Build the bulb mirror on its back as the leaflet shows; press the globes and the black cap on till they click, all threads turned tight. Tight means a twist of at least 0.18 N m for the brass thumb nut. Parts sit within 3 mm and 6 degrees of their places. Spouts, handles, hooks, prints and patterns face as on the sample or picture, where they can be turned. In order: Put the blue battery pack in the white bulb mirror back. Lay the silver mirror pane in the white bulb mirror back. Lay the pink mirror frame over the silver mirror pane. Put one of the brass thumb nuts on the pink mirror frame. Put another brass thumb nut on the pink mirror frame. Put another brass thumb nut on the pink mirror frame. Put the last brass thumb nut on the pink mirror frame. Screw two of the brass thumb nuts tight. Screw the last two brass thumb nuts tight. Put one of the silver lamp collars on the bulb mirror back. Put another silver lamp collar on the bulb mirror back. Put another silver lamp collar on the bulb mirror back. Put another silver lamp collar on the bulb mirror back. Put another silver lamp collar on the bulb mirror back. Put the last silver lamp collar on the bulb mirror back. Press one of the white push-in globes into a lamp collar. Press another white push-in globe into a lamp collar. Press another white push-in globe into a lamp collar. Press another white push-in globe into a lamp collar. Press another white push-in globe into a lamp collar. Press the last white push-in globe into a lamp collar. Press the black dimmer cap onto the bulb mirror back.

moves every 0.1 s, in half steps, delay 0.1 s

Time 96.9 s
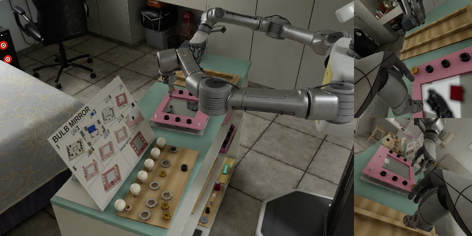C536 R525699643490598486442482420036t514525634i526577635m507577635r489543572e629667669 L493707587500600500505500400030t513481634i516418635m507452575r489457569e531651486

L502494383499480497500m500501504e504488388
L498488383501482498500r500500501e510482395
L499498381499482497500
L498490383501480498500
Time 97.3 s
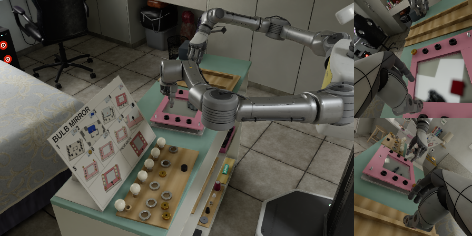C536 R525700643490598486442482420036t514525634i526577635m507577635r489543572e628668670 L493706564499600500518501402029t514480634i516418636m507453579r489457571e532646461

L501496382499480497500
L500496384498480499500m500500501
L497498385498480499500e537484413
L497500385500480500500
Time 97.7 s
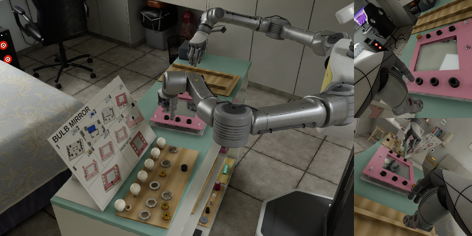C536 R525700643490598486443482420036t514525634i526577635m507577635r489543572e628667669 L493705539500600500533500406029t514480634i516418636m507453580r489457571e538643439

L499500385500482500500
L502500384498482499500
L499500385498480499500
L499500385500480500500
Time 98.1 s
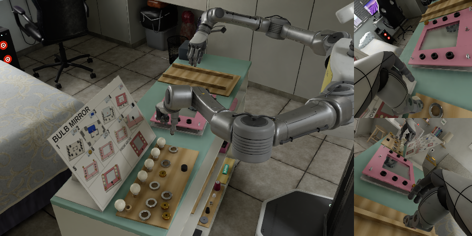C536 R525700642490598486443482420036t514525634i526577635m507577635r489543572e628667669 L492705515500600500546500411029t514480634i516418636m507453580r489457571e548640420

L499502385500480500500
L499502385498480499500e554478448
L499504385499480497500
L501504386498482499500
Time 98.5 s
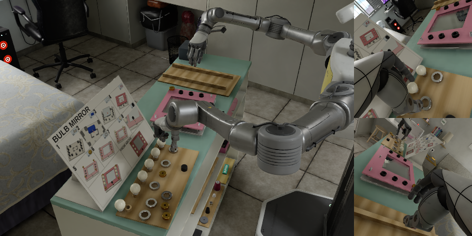C536 R525699642490598486443482420036t514525634i526577635m507577635r489543572e628667669 L491706491500600500558500419029t514480634i516418636m507453580r489457571e561637406

L501506386500482500500
L499506385500480500500
L498508387500480500500
L498510387498480499500
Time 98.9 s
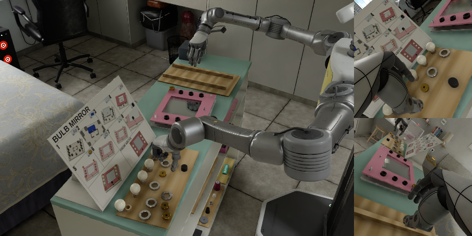C536 R525699642490598486442482420036t514525634i526577635m507577635r489543572e628667669 L491708467500600501569501428029t514480634i516418636m507453580r489457571e573633397

L500512388498480499500
L500514388498480499500
L500520393500482500500
L501524402500482500500
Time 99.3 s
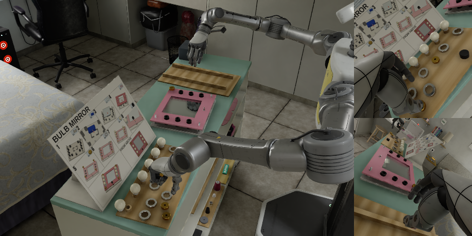C536 R525700642490598486442482420036t514525634i526577635m507577635r489543572e628667669 L490711444500600500579500438029t514480634i516418636m507453580r489457571e583630392

L502530428497486501500
R502498501 L503530455497490501500
L500520480
L501506494500498500500
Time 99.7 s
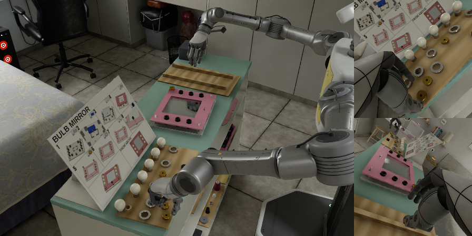C536 R525699642490598486442483420036t514525634i526577635m507577635r489543572e628667669 L490717430500600500584500446029t514480634i516418636m507453580r489457571e587629390

hold
L504496502
hold
hold
L503498503
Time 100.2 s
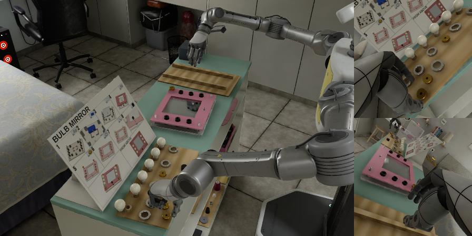C536 R525699642490598486442483420036t514525634i526577635m507577635r489543572e628667669 L490718430500600500584500446029t514480634i516418636m507453580r489457571e586629390

L502496505
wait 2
L504498502
hold
L502500501t500498500i500503500
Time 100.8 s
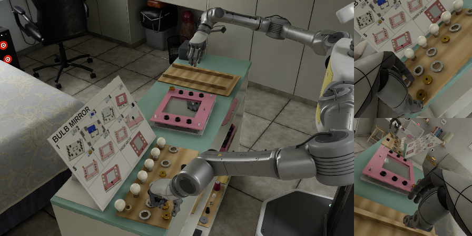C536 R525699642490598486442483420036t514525634i526577635m507577635r489543572e628667669 L490718430500600500584500446029t514480634i516418636m507453580r489457571e586629390

L503510499t501495500i500505500
L504520500i500505500
L504526500t501496500i500506500
L504526502t501497500i500506500
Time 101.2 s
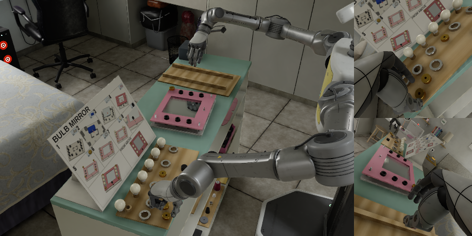C536 R525699642490598486442483420036t514525634i526577635m507577635r489543572e628667669 L490720430500600500584500446023t514477634i516422636m507453580r489457571e586630390

L502520501t501497500i500506500
L502514501t501497500i500506500
Lt500496500i500506500
Li500506500
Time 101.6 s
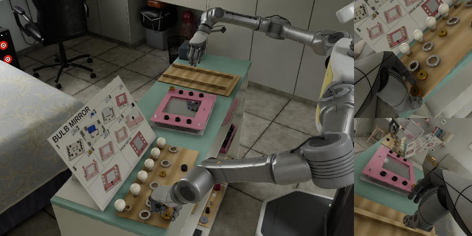C536 R525699642490598486442483420036t514525634i526577635m507577635r489543572e628667669 L490725430500600500584500446016t515473634i516429636m507453580r489457571e584632391

Lt501496500i501506500
Lt500499500i500503499
Lt500494499i501507498m500500498r500500499
Lt501489497i502510496m500500496r500500497
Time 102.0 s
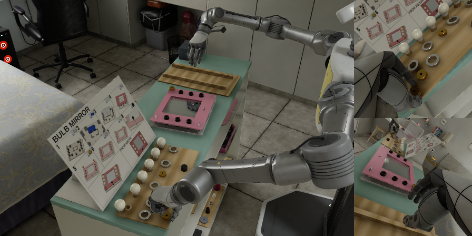C536 R525699642490598486442483420036t514525634i526577635m507577635r489543572e628667669 L490725430500600500584500446013t515472634i517433636m507453580r489457571e584632391

Lt501487497i502511497
Lt501486497i502512497m500500497r500500497
Lt501487497m500500497r500500497
Lt501488497m500500497r500500497
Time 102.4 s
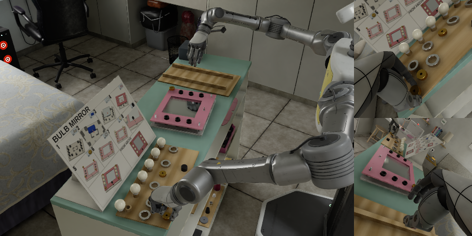C536 R525699642490598486442483420036t514525634i526577635m507577635r489543572e628667669 L490725430500600500584500446011t515470634i517434636m507453577r489456568e584632391

L502492501t501488497m500500497r500500497
L502472501t501488497m500500497r500499497
L501450507500498500500
L500430529500496500500t501488497i501512496m500500497r500499497
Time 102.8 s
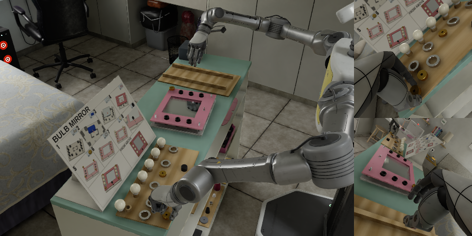C536 R525699642490598486442483420036t514525634i526577635m507577635r489543572e628667669 L490723430500600500584500446011t515470634i517434636m507453573r489456564e585631390

L498424554500496500500
L494432576500494500500t501488497m500500497r500499498
L491446593500494500500
L492458601500494500500t501488497i502512496m500499498r500499499
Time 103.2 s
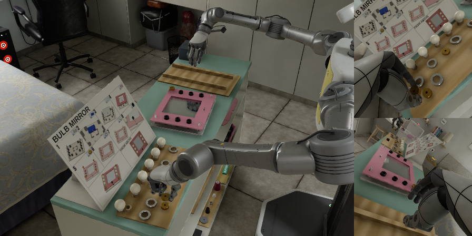C536 R525699642490598486442483420036t514525634i526577635m507577635r489543572e628667669 L489709440500600500586500449011t515470634i517434636m507452570r489455562e586629391

L490466605500494500500e449512525
L491472608500494500500
L490474610499494502500
L492482610502494501500
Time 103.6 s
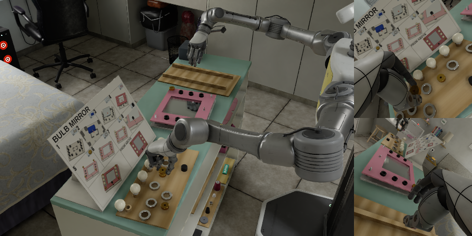C536 R525699642490598486442483420036t514525634i526577635m507577635r489543572e628667669 L487702461501600500588500453012t515470634i517434636m507451568r489454561e577631395

L490484610502494501500
L491488608500494500500
L490488610499494502500e425522565
L490490610501494503500e429516569
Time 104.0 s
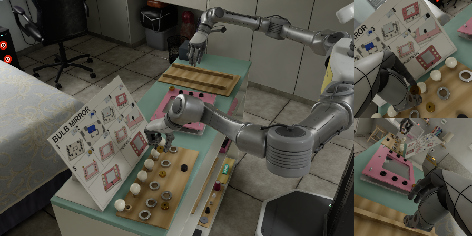C536 R525699642490598486442483420036t514525634i526577635m507577635r489543572e628667669 L484699484501600500590499457012t515470634i517434636m507451568r489454561e563636404

L490494610502494501500e428522577
L490496610500494500500e430526582
L492500610500494500500e435524587
L493502609499494502500e441520592
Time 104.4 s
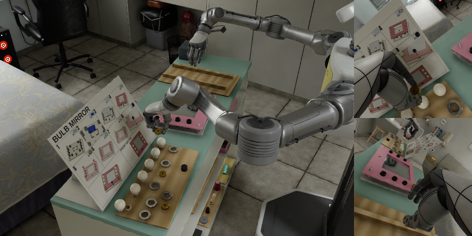C536 R525699643490598486442483420036t514525634i526577635m507577635r489543572e628667669 L482698507501600500592500461012t515470634i517434636m507451568r489454561e549640419

L491502608501494503500e446522594
L491506608502494501500e451524599
L491510608502494501500e456518607
L491516608499494502500e462524608
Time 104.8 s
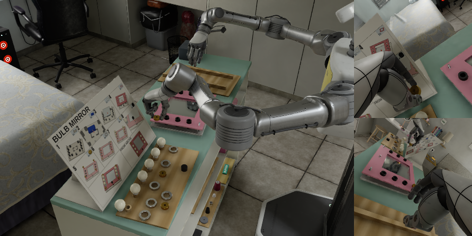C536 R525699643490598486442483420036t514525634i526577635m507577635r489543572e628667669 L479699530501600500594500465012t515470634i517434636m507451568r489454561e538644438

L491522603499494502500e469526607
L491534593502494501500
L494544572
L498546539501498503500
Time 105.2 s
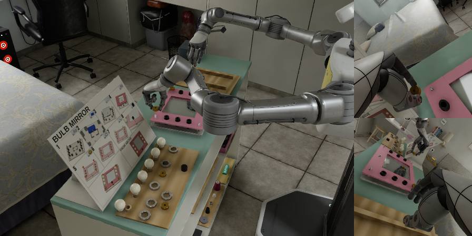C536 R525700643490598486442482420036t514525634i526577635m507577635r489543572e628667669 L477704552501600500595499470012t515470634i517434636m507451568r489454561e532648459

L500540509
L502524495
L501506494
hold
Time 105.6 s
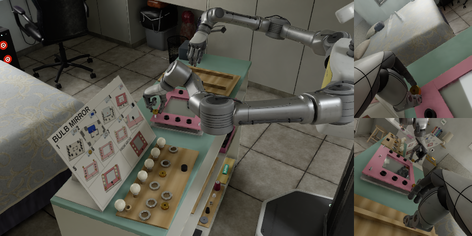C536 R525700643490598486442482420036t514525634i526577635m507577635r489543572e628667669 L477712557500600500596500470012t515470634i517434636m507451568r489454561e531654464

hold
hold
hold
L500498496
L501498494
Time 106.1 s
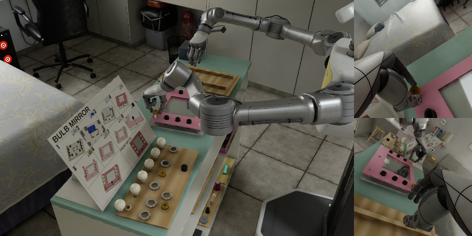C536 R525700643490598486442482420036t514525634i526577635m507577635r489543572e628667669 L476713557500600500596500470012t515470634i517434636m507451568r489454561e531654464

hold
hold
L503500499
L503504499
L503510499
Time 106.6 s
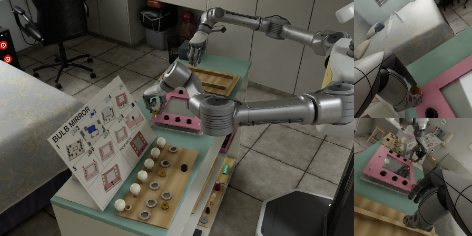C536 R525700643490598486442482420036t514525634i526577635m507577635r489543572e628667669 L476713557500600500596500470012t515470634i517434636m507451568r489454561e531654464

L502514496
L503514497500506500500
L503508497500544500500e503498479
Re491502496 L503502497500586500500e504484467
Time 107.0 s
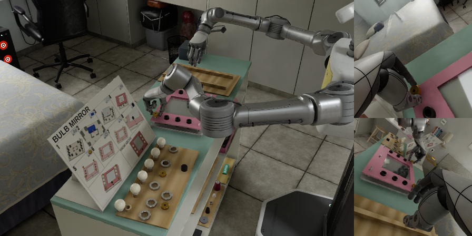C536 R525700643490598486442482420036t514525634i526577635m507577635r489543572e628667669 L476716557500600500595500469012t515470634i517434636m507451568r489454561e531656463

L502498495500600500500
Re491502496 L501498494501592498500e502468496
L498498495501586498500
L497496497500586500500
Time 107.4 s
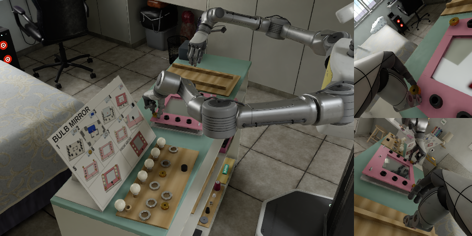C536 R525699643490598486442482420036t514525634i526577635m507577635r489543572e628667670 L477716557500600499559499419011t515469634i517433636m507451568r489454561e532651458

Re491502496 L497496497502586501500e494552541
L497496497503592499500
L498498495501602498500
L501498498501586498500
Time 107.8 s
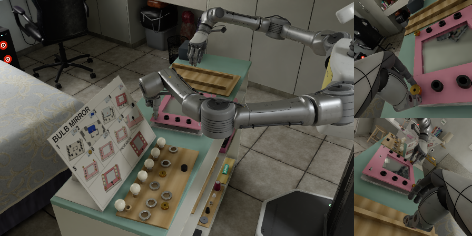C536 R525699643490598486442482420036t514525634i526577635m507577635r489543572e628667669 L477716557500600499501499400011t515470634i517433636m507451568r489454561e531657465

L503498499501546498500
hold
hold
hold
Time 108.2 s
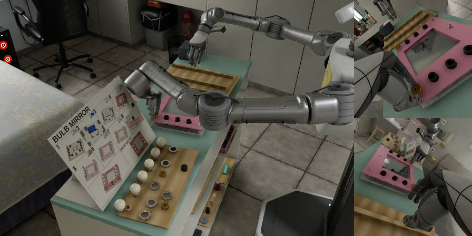C536 R525700643490598486443482420036t514525634i526577635m507577635r489543572e628667669 L476716557500600500463500407011t515469634i517433636m507451568r489454561e531659478

Lt501495499i501507498
L503498497500502500500t500501500i500501500
Li500499500
L502494496
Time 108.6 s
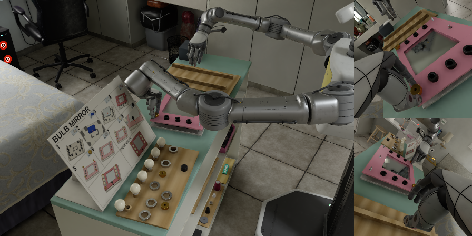C536 R525700643490598486442482420036t514525634i526577635m507577635r489543572e628667669 L476716557500600500463500407012t515470634i516432636m507451568r489454561e531659479

L502474496t500501500i500499500
L504454491500494500500
L507442459500486500500t499505500i500496499m500500501r500500501
L510446423500478500500t499508500i500491499m500499504r500502505
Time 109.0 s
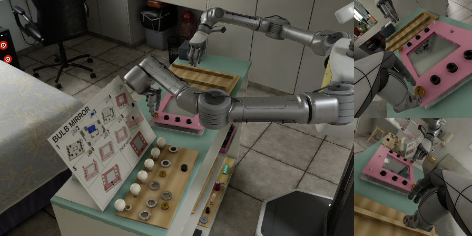C536 R525700643490598486443482420036t514525634i526577635m507577635r489543572e628667669 L477710556500600500465500406014t515471634i516430636m507451568r489454561e531657477

L514458397500474500500t499510500i500488499m500500505r500501506
L514470386500472500500m499500506r500501506e518478377
L516480382501472498500t500503500i500496500m499500506r500501506e527480381
L515484384501472498500m499501505e538482387
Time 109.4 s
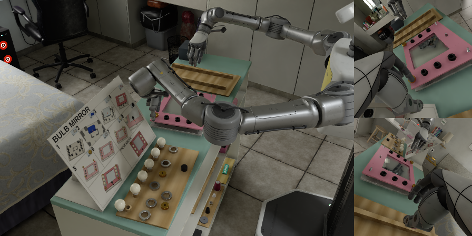C536 R525699642490598486443482420036t514525634i526577635m507577635r489543572e628667669 L479702534499600500483499401030t513481634i516418635m507451574r489456567e533652452

L515492384501472498500t500499500m500501505e542484396
L513492383500474500500r500500501
L515494384500474500500
L515496384500472500500
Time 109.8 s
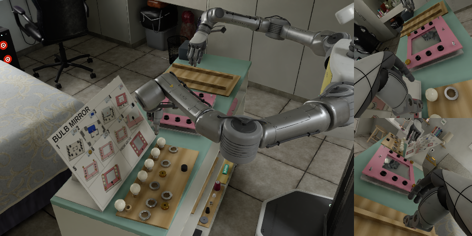C536 R525699643490598486442482420036t514525634i526577635m507577635r489543572e628667669 L481700510499600500503500400029t513480634i516418635m507453580r489457571e542648428

L515502384501472498500
L515502384501474498500e557478431
L514506386498474499500e558476439
L514508386498472499500e557474447
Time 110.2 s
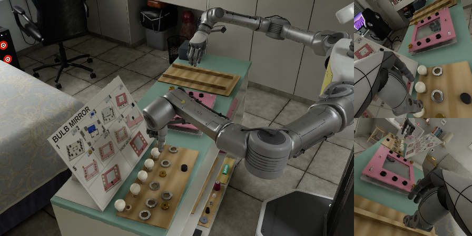C536 R525699642490598486443482420036t514525634i526577635m507577635r489543572e628667669 L484701486500600501523501403029t514480634i516418635m507452580r489457571e556643410

L514512386500472500500
L514514386500472500500
L516520387498472499500
L514526390498472499500
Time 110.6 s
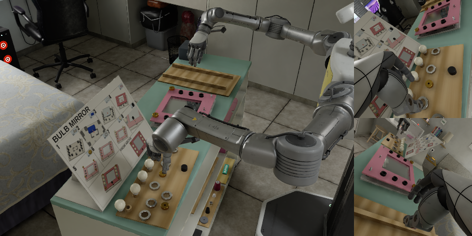C536 R525699642490598486442482420036t514525634i526577635m507577635r489543572e628667669 L487704462500600500542500409029t514480634i516418635m507452580r489457571e570638398

L513536398500474500500
L511546413500476500500
L508548442500482500500
L506544472500488500500
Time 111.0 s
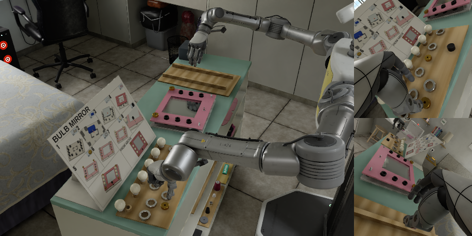C536 R525699642490598486442482420036t514525634i526577635m507577635r489543572e628667669 L489713442500600501558500419029t514480634i516418635m507452580r489457571e579634393

L503526493
L503508499
hold
hold
hold
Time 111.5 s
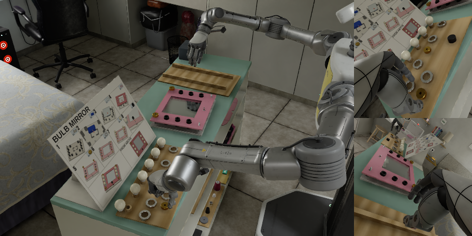C536 R525699642490598486442483420036t514525634i526577635m507577635r489543572e628667669 L489718440500600501561500421029t514480634i516418635m507452580r489457571e580635392

hold
L503498503
L502496505
hold
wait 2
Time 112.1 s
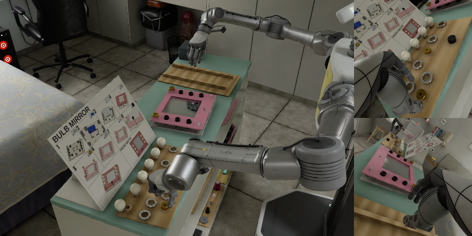C536 R525699642490598486442483420036t514525634i526577635m507577635r489543572e628667669 L489717440500600501561500421029t514480634i516418635m507452580r489457571e580635392

L502508501t501497500i500503500
L504520502t501496500i500504500
L504528502t501496500i500504500
L502528501t501496500i500504500
L503522499i500504500
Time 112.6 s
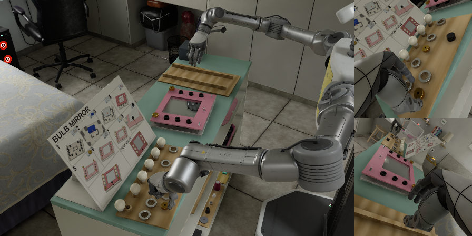C536 R525699642490598486442483420036t514525634i526577635m507577635r489543572e628667669 L489721440500600501561500421024t514477634i517421635m507453580r489457571e579637392

L503514499t501497500i500504500
Lt501497500i500504500
L504500502t501497500i500504500
Lt500497500i499504500
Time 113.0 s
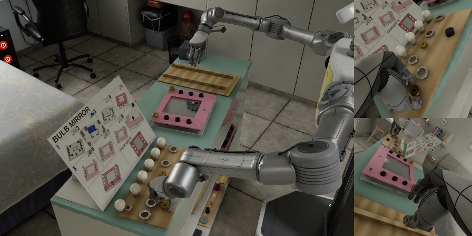C536 R525699642490598486442483420036t514525634i526577635m507577635r489543572e628667669 L489725440500600501561500421018t515474634i517426635m507453580r489457571e578638393

Lt500497500i499504500
Lt501497500i500504500
Lt501496500i501505500
Lt500499500i501505500
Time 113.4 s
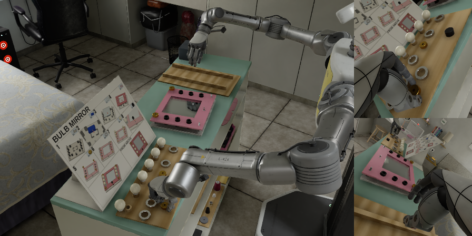C536 R525699642490598486442483420036t514525634i526577635m507577635r489543572e628667669 L489725440500600501561500421013t515470634i516430635m507453580r489457571e578638393

Lt500497499i500504499
Lt501493498i501507497m500500497r500500498
Lt501489497i501508497r500500497
Lt501489497m500500497r500500497
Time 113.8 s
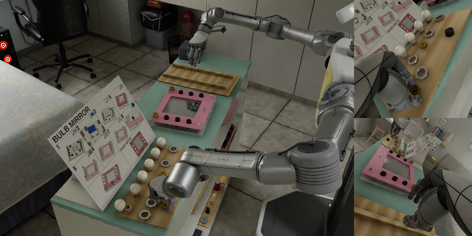C536 R525699642490598486442483420036t514525634i526577635m507577635r489543572e628667669 L489725440500600501561500421012t515470634i517432635m507452579r489457571e578638393

Lt501489498i501509498m500500497r500500497
Lt501489498m500500497r500500497
Lt501490498i501511497m500500497r500500497
Lt501490498m500500497r500499497
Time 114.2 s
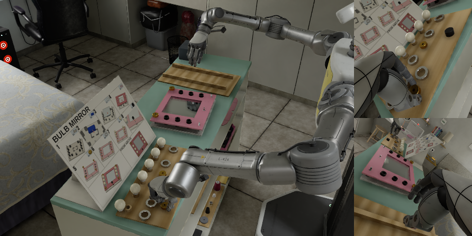C536 R525699642490598486442483420036t514525634i526577635m507577635r489543572e628667669 L489725440500600501561500421010t515469634i517432635m507452575r489456566e578638393

Lt501490498m500500497r500499497
Lt501489497m500500497r500499497
hold
Lt501489497m500500497r500499498e490494507
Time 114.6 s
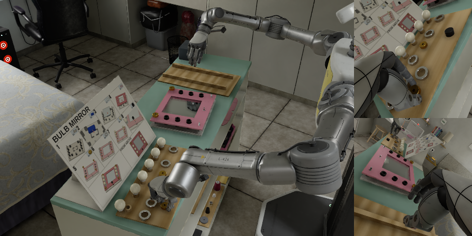C536 R525699642490598486442483420036t514525634i526577635m507577635r489543572e628667669 L489725440500600501561500421011t515469634i516432635m507452572r489455563e578638393

Le489484510
Le488480512
Lt501490497m500499498r500499499
Le489488510
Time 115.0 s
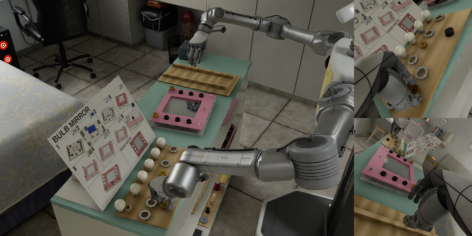C536 R525699642490598486442483420036t514525634i526577635m507577635r489543572e628667669 L489725440500600501561500421010t515469634i516432635m507452569r489454561e577635394

Le485484513
Le484482515
L502498501e484484515
Le484484515
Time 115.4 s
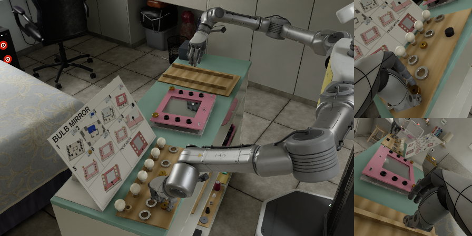C536 R525699642490598486442483420036t514525634i526577635m507577635r489543572e628667669 L489725440500600501561501421011t515469634i516432635m507451567r489454560e576632396

hold
hold
hold
hold
